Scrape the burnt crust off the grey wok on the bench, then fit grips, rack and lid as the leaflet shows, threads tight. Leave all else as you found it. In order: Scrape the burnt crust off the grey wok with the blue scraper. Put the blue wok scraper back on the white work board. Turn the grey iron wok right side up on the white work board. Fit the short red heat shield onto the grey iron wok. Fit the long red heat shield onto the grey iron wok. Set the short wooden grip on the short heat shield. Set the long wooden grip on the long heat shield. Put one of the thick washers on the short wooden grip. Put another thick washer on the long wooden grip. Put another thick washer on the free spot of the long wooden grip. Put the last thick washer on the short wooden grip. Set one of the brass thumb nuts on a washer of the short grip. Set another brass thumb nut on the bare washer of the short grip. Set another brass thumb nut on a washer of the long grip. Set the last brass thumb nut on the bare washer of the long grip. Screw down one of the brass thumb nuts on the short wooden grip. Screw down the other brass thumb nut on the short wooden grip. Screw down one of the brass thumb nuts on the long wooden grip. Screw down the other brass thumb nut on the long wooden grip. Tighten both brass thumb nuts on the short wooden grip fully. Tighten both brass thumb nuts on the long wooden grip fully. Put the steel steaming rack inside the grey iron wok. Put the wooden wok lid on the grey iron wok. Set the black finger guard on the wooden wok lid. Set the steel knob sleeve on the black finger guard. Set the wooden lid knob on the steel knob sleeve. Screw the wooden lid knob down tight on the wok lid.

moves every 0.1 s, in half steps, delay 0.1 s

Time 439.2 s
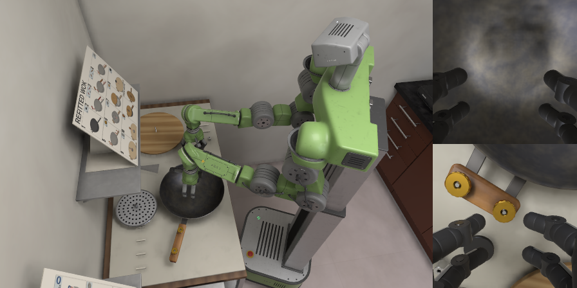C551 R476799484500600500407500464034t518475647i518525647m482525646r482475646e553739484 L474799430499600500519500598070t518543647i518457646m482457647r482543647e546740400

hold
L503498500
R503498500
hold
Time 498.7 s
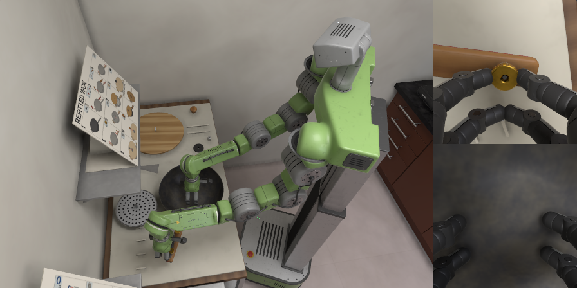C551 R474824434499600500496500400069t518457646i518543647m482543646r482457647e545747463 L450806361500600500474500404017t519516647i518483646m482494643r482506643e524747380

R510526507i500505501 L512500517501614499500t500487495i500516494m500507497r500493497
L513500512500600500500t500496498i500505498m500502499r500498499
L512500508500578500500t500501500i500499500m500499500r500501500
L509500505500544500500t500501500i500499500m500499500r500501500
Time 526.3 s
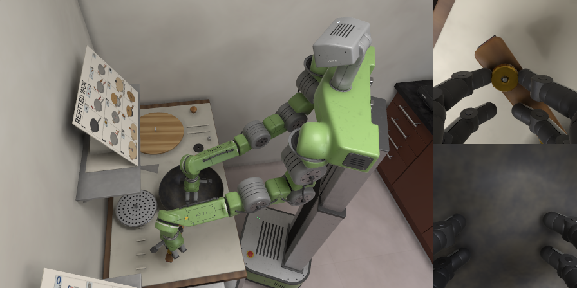C551 R474824434499600500496500400070t518457647i518543646m482543646r482457646e545746463 L458807363500600500437500578021t519518647i518481647m482486646r482514647e531732381

Ri500494501 Lt500487494i500522491m500516492r500484492
Rr500507501 Lt500486494i500523491m500515493r500485493
Rt500500499 L501500501500504500500t500484493i500526488m500513493r500487493
L501500499500524500500t500476488i500536480m500523486r500477486
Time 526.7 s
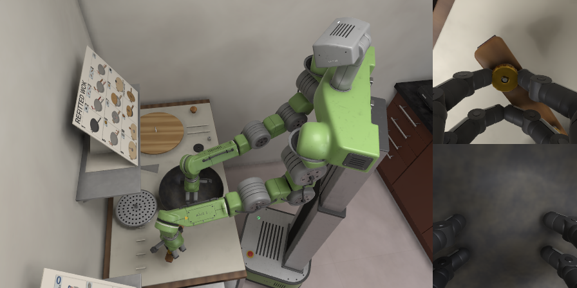C551 R474824434499600500496500400070t518457647i518543646m482543646r482457646e545746463 L458807363500600500438500579018t519517646i518483647m482494643r482505643e531732381

L504500496500550500500t500474487i500538479m500525485r500475485
L505500491500578500500i500538478m500525484r500475484
Rt500500501 L505500489500596500500m500525485
L502500486500604500500
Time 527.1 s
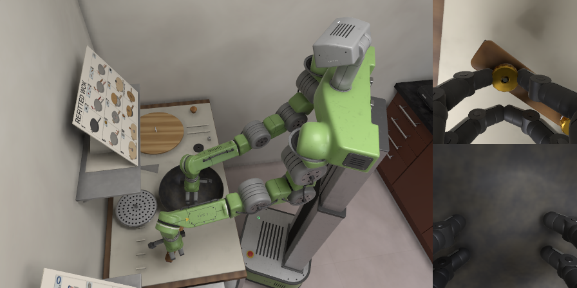C551 R474824434499600500496500400070t518457646i518543646m482543646r482457646e545747463 L459807362500600500473500596017t519516646i518484646m482495642r482505642e532733381

L500500486500602500500i500537479m500524485r500476485
L498498487500590500500
L497500492500570500500
L498500496500542500500t499474487i500539478m500525484r500475484
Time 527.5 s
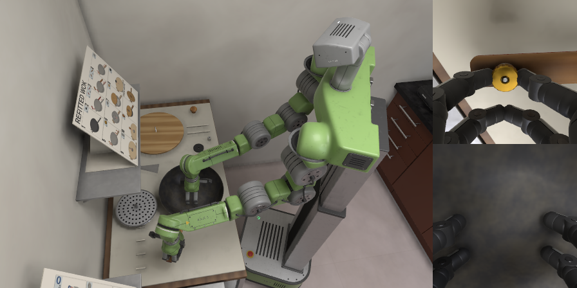C551 R474824434499600500496500400070t518457647i518543646m482543646r482457646e545746463 L458807358500600500543500590017t519516646i518483646m482495642r482505642e532736380

L500500500500518500500
hold
L500500503500502500500
hold
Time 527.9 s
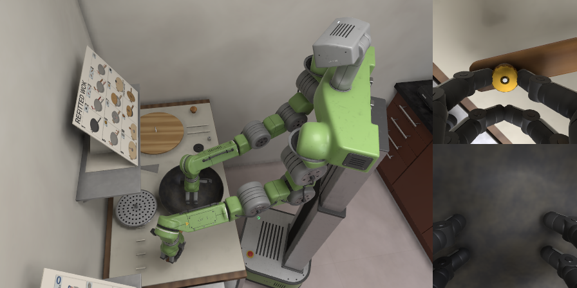C551 R474824434499600500496500400070t518457647i518543646m482543646r482457646e545746463 L458807358500600500550500586017t518516646i518483646m482495642r482505642e532736380

hold
Rt500500499
hold
Ri500494502
hold
Rt500500501 L500500500500502500500
L500500500500508500500
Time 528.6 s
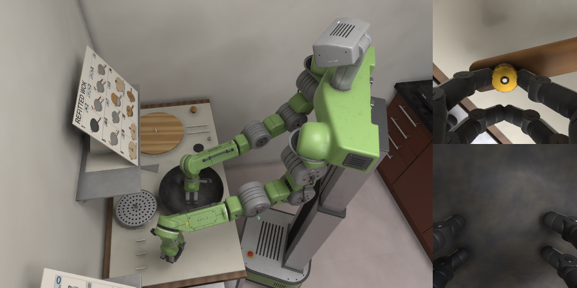C551 R474824434499600499496499400070t518457646i518543647m482543646r482457646e545746463 L458807358500600500551500586017t518516646i518483646m482495642r482505642e531736380

L500498500500516500500
L499500499500526500500
Ri500495501r500507502 L497500497500534500500
L496498496500538500500
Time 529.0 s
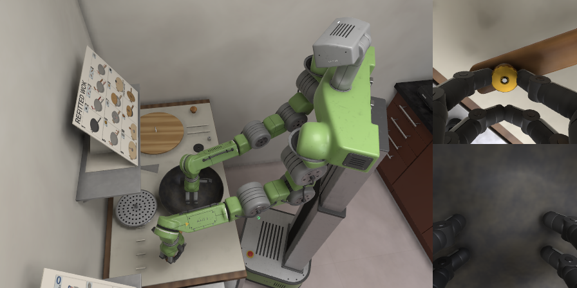C551 R474824434499600499497499400070t518457647i518543647m482543646r482457646e545746463 L458807358500600500562500579017t518516646i518483647m482495642r482505642e531737380

Ri500495500 L494500497500540500500
L494500497500540500500
L496500499500538500500
Rr500506501 L496500499500528500500
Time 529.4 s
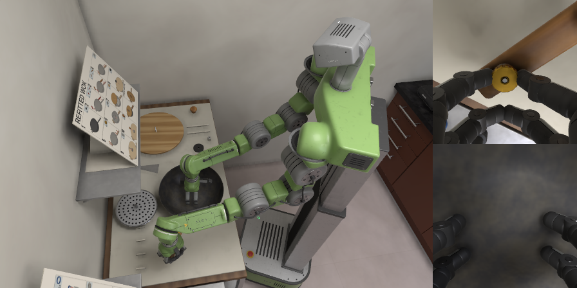C551 R474824434499600500496500400070t518457647i518543647m482543646r482457647e545746463 L457807357500600501583500556017t518516646i518483647m482495642r482505642e530738379

L497498500500518500500
L497498500500514500500
L499500501500512500500
Rr500506500 L499500501500512500500
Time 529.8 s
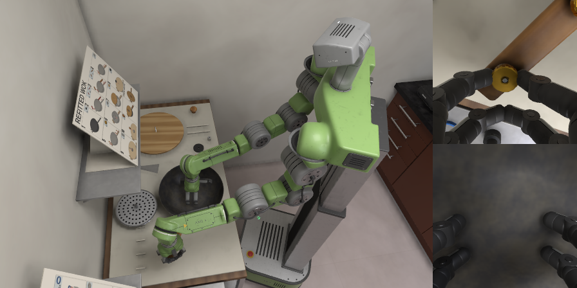C551 R474824434499600500496500400070t518457647i518543646m482543646r482457647e545747463 L456807356500600501589500546017t518516646i518483647m482495642r482505642e530738379

L499500501500512500500
L500500503500498500500
L501500501500494500500
hold
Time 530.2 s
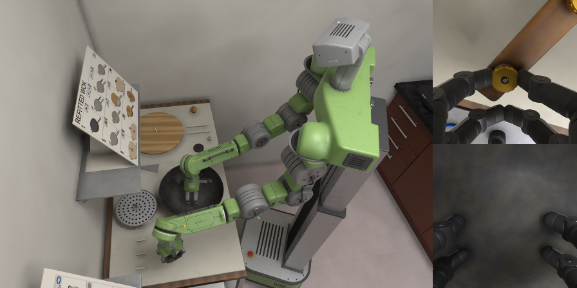C551 R474824434499600500496500400070t518457647i518543646m482543646r482457646e545746463 L456807357500600500590500544017t518516646i518483647m482495642r482505642e530738379

hold
hold
L499498501500508500500
Ri500495501 L499498501499518499500
L497498500499528499500
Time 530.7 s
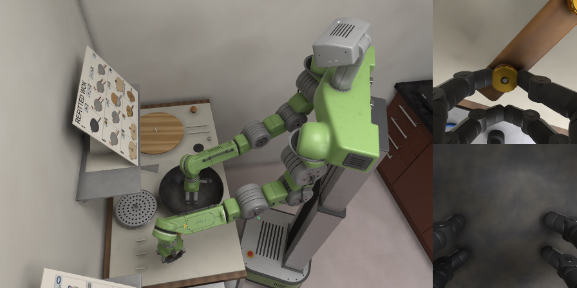C551 R474824434499600500496500400070t518457647i518543646m482543646r482457646e545746463 L456807356500600501591500541017t518516646i518483647m482495642r482505642e529738379

L496498502500536500500
Rt500500499 L494498500500538500500i499539477
Rr500507501 L494498500500538500500
L494498503500538500500i499539477
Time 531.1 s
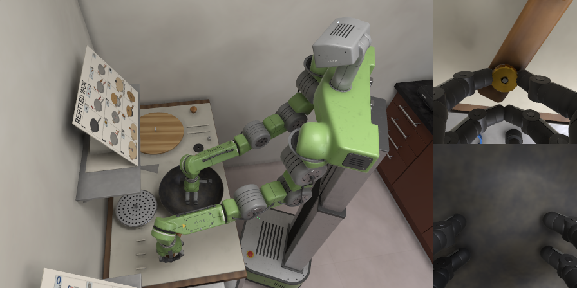C551 R474824434499600500496500400070t518457647i518543646m482543646r482457646e545746463 L455807356500600500598500521017t518516646i518483647m482495642r482505642e529739379

L494500503500538500500i499539477
Rt500500501 L494500503500538500500i499539477
L494498503500538500500i499539477
L494498503500532500500i498539477
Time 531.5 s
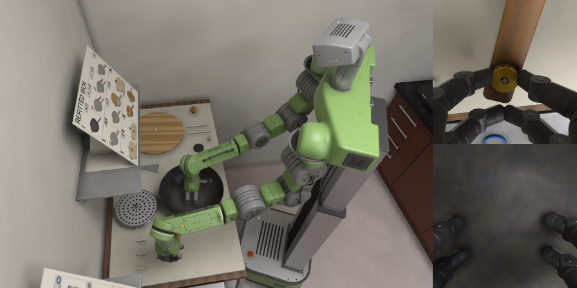C551 R474824434499600500496500400070t518457646i518543646m482543646r482457646e545747463 L454807356500600500600500495017t518516646i518483647m482495642r482505642e528740379

Rr500507502 L497498503500524500500i498539477
Ri500495502 L497498503500514500500i498539477
Lt501474486i498539477
Li498539477
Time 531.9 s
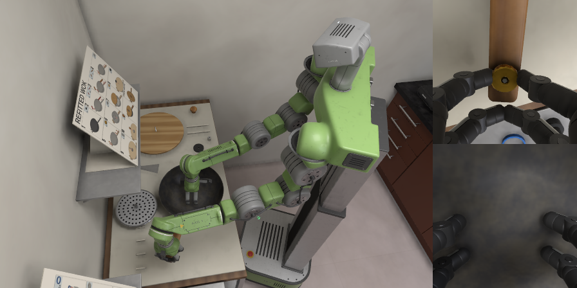C551 R474824434499600500496500400070t518457647i518543647m482543646r482457647e545746463 L454807356500600500597500477017t518516646i518483647m482495642r482505642e527740378

Ri500495501 Li498539477
Lt500480491i499531485m500520489r500480489
R511526505 L502498504t500493498i499511497m500507497r500493497
L502498504501498501500t500501500i500499500m500499500r500501500
Ri500496500r500506500 Lt500501500
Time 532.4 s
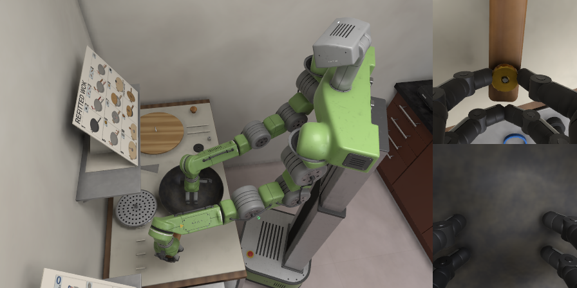C551 R474824434499600500496500400070t518457647i518543647m482543646r482457647e545746463 L453807356500600499597500476018t519517647i518483647m482494643r482506643e527740378

L503500503500496500500t500501499i500499499m500499499r500501499
L504500501500478500500t500501500i500498500m500498500r500502500
Rr500506501 L507500501500456500500t500505500i500496500m500493501r500507501
L508500500500444500500t499506500i500496500m500489503r500511503
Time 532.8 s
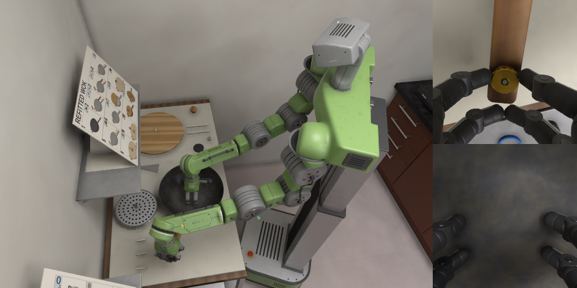C551 R474824434499600500496500400070t518457647i518543646m482543646r482457646e545747463 L454806356499600500600501492025t519521647i518480647m482490643r482509643e528740379

L510500501501446499500t499497500i500504500m500496504r500504504
L507500501500466500500t500495500
Lt500495500i500506500m500503501r500497501e500516500
Ri500495501 Lt500495500i500501499m500505500r500494500e499518499
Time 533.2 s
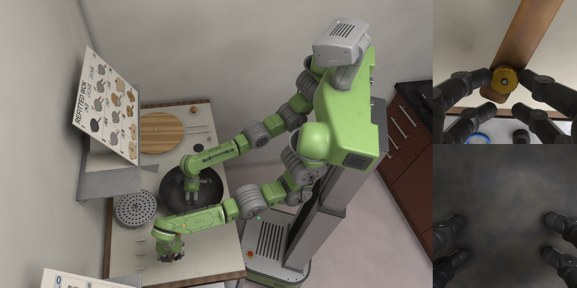C551 R474824434499600500497500400070t518457647i518543646m482543646r482457646e545747463 L455807357500600500599500517022t519519647i518481647m482486647r482514647e529739379

Lt500495500i500500499m500506500r500494500e497514497
Rt500500499 L500500500t500500499m500506500r500494500
L500500500500502500500t500501500m500506500r500494500
Lt500494498i500507498m500506497r500493497e496508499
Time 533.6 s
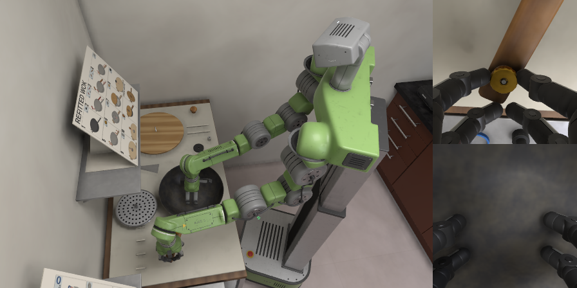C551 R474824434499600500496500400070t518457646i518543646m482543646r482457646e545747463 L455807356500600500599500517022t519518647i518480647m482492647r482508647e529740379

Lt500483494i500521492m500519489r500480489
R511526505t500500501 L500498500500502500500t500474488i500534483m500530480r500469479
L500498500t500472485i500537479m500533476r500467475
Rr500505501 Li500537479m500533477r500467476
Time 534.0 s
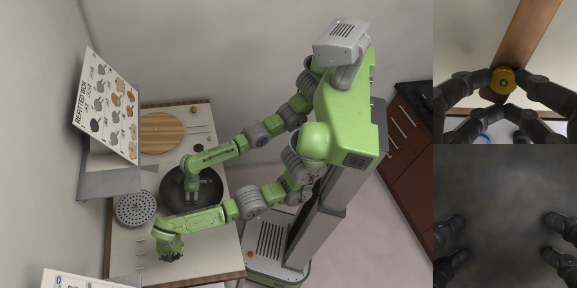C551 R474824434499600500496500400070t518457647i518543647m482543646r482457646e545747463 L455807357500600500599500515016t519514646i518482646m482495645r482504645e529741379

hold
hold
L500498497500500500500
Ri500494501
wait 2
L497498497500506500500
Rt500500499r500504501 L497498497500514500500
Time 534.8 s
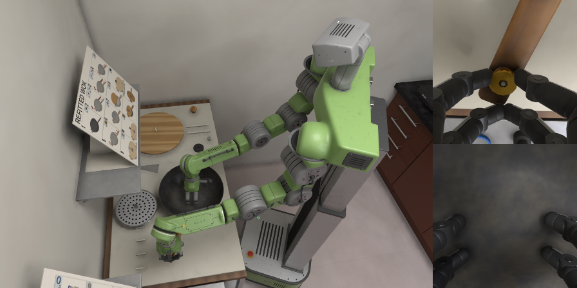C551 R474824434499600500497499400070t518457647i518543647m482543646r482457646e545747463 L455807357500600501599500514015t519514646i518482646m482495645r482504645e529741379

L496498496499524501500
L494498497499532501500
L494496497500536500500
Rt500500501 L491496497500538500500
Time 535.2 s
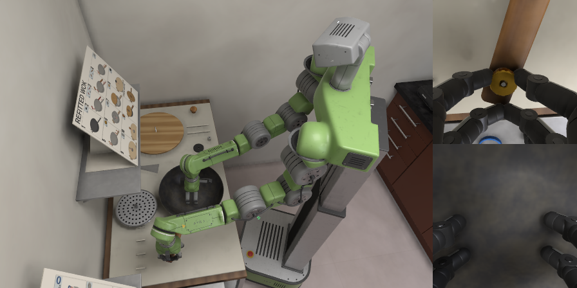C551 R474824434499600499496499400070t518457646i518543647m482543646r482457646e545747463 L455807357500600501600500499015t519513646i518483646m482495645r482504645e528741379

L491498497499538501500
L493496499499540501500
L493496499499540501500
Ri500493501r500503501 L492498500500538500500
